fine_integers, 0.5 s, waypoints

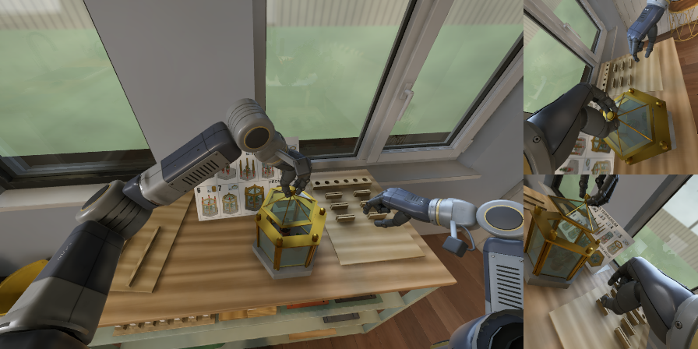R 422 -351 203, 28 20 -94, 76 54 35, 13, tips 15 27 124, 15 66 125, 7 43 74, -10 40 66, -21 40 59. L 459 -121 293, -1 1 -100, -52 85 1, 12, tips 15 -31 124, 24 -58 125, 6 -59 125, -10 -43 56, -22 -42 51. Base. Camera 118 -11 650, 75 -7 -66, -9 -100 0
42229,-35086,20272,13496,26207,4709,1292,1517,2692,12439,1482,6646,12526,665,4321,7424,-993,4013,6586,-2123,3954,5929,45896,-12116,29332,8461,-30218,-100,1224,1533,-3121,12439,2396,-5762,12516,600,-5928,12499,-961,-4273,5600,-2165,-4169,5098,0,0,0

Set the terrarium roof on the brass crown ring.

42229,-35005,20283,13488,26208,4709,1276,1513,2651,12438,1472,6612,12522,652,4347,7373,-998,4039,6500,-2098,3956,5943,46127,-12874,26960,8404,-30264,-12,0,1542,-4196,12148,2250,-5457,12381,580,-5329,12222,-970,-4294,5583,-2131,-4171,5095,-4,-15,1
